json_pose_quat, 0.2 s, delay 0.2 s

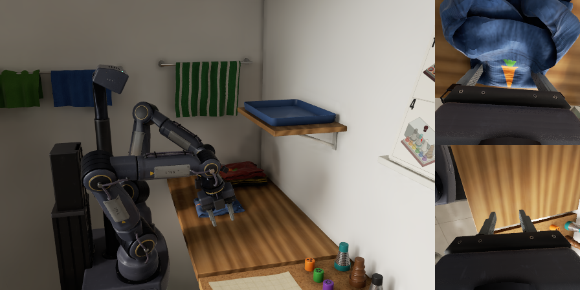R 341 -272 136, 26 21 -94, 97 -5 25, 50. L 360 113 21, 0 0 -100, 0 -100 0, 109. Base. Camera 62 -1448 729, 21 94 -27, 98 -22 -1
{"right": {"position": [0.341, -0.272, 0.136], "rotation": [0.017, 0.705, 0.689, 0.166], "gripper": 0.050}, "left": {"position": [0.360, 0.113, 0.021], "rotation": [0.001, -1.000, 0.000, -0.002], "gripper": 0.109}, "base": [0.000, 0.000, 0.000]}

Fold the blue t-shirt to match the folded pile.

{"left": {"position": [0.327, 0.113, 0.020], "rotation": [0.001, -1.000, 0.000, 0.001]}}
